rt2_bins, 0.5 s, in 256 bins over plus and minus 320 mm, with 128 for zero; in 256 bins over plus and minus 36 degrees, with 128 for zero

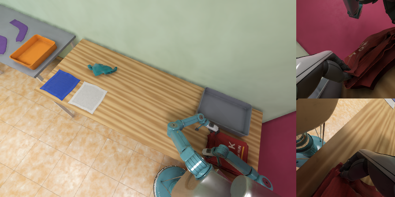R 289 126 61, 17 -46 -87, -30 82 -49, 0, tips 14 40 125, 22 49 125, 5 50 125. L 488 204 62, 21 -53 -82, -31 76 -57, 0, tips 17 -38 125, 23 -53 127, 7 -52 127. Base. Camera -213 437 1296, 35 28 -90, 74 -66 8

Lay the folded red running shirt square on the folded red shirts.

0 126 132 127 132 129 128 255 128 128 128 128 128 128 128 128 128 127 131 127 128 128 128 255 128 128 128 128 128 128 128 128 128 128 128 128
